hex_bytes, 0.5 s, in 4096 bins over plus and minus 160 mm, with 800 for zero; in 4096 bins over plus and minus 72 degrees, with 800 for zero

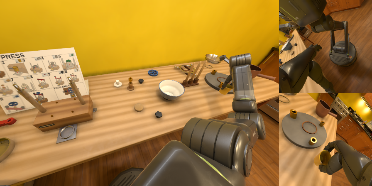R 600 404 487, 0 100 0, 98 0 21, 46, tips 15 15 124, 24 76 125, 6 76 125, -10 40 61, -21 39 55. L -393 439 -40, 0 100 0, -100 0 4, 96, tips 15 37 106, 21 -129 107, 4 -130 108, -13 -131 105, -31 -125 83. Base. Head -42 42. Camera 495, 3 70 71, 100 -4 0

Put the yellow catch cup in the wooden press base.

8017FA7B2800800800ADC8008008008008008008008008008038097CE7F180F7D5800800800800800800000800800800800800800800800800800800800800800800800800800800800
